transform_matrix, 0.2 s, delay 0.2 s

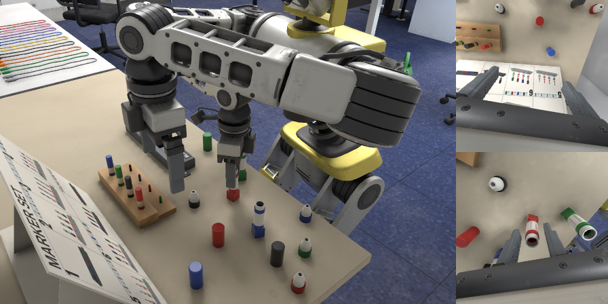R 263 54 68, 0 0 -100, -67 -75 0, 40. L 459 158 242, 0 0 -100, 0 100 0, 110. Base. Camera 609 628 601, -41 -71 -57, -87 50 1
right matrix: 0.745 -0.667 -0.003 0.263 -0.667 -0.745 -0.002 0.054 -0.001 0.003 -1.000 0.068; gripper: 0.040
left matrix: -1.000 -0.001 0.000 0.459 -0.001 1.000 0.000 0.158 0.000 0.000 -1.000 0.242; gripper: 0.110
base: 0.000 0.000 0.000

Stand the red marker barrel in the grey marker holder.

right matrix: 0.743 -0.670 -0.003 0.263 -0.670 -0.743 -0.002 0.054 -0.001 0.003 -1.000 0.069; gripper: 0.013
